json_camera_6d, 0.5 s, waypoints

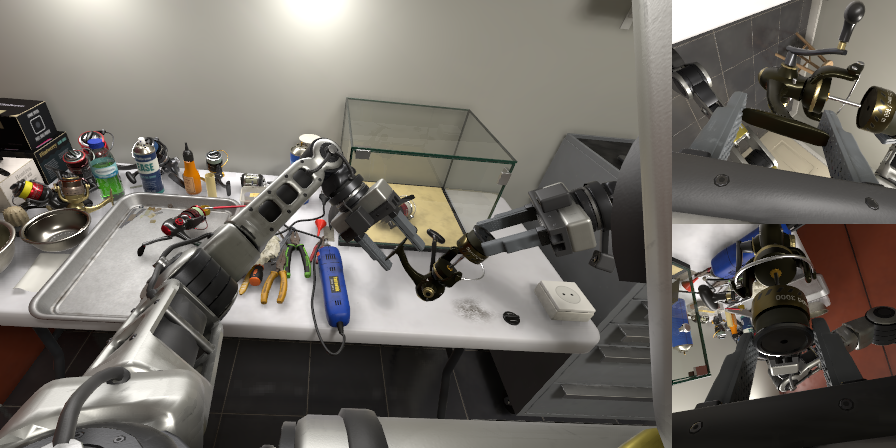R 235 20 531, -86 30 41, -21 53 -82, 47. L 113 50 596, 66 74 11, 66 -51 -54, 63. Camera 579, 10 -79 -61
{"right": {"position": [0.235, 0.020, 0.531], "rotation": [0.471, 0.789, 0.394, -0.208, 0.533, -0.820], "gripper": 0.047}, "left": {"position": [0.113, 0.050, 0.596], "rotation": [0.348, -0.432, 0.832, 0.664, -0.512, -0.544], "gripper": 0.063}}

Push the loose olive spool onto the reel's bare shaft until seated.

{"right": {"position": [0.228, 0.027, 0.537], "rotation": [0.470, 0.790, 0.394, -0.208, 0.533, -0.820], "gripper": 0.037}, "left": {"position": [0.113, 0.050, 0.596], "rotation": [0.349, -0.433, 0.831, 0.661, -0.516, -0.546], "gripper": 0.053}}
